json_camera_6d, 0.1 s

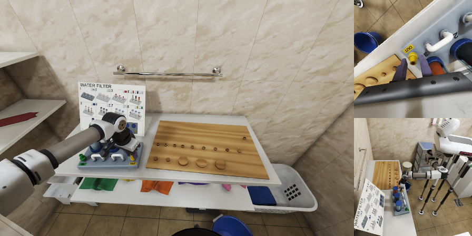R -213 173 640, 4 70 71, -91 -26 31, 32. Base. Head 20 39. Camera 1432, 0 -78 -63
{"arm": {"position": [-0.213, 0.173, 0.640], "rotation": [-0.404, 0.660, -0.633, -0.914, -0.260, 0.312], "gripper": 0.032}, "base": [0.000, 0.000, 0.000], "head": [0.351, 0.682]}

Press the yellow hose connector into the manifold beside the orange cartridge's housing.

{"arm": {"position": [-0.213, 0.173, 0.640], "rotation": [-0.404, 0.661, -0.632, -0.914, -0.262, 0.310], "gripper": 0.032}, "base": [0.000, 0.000, 0.000], "head": [0.351, 0.682]}
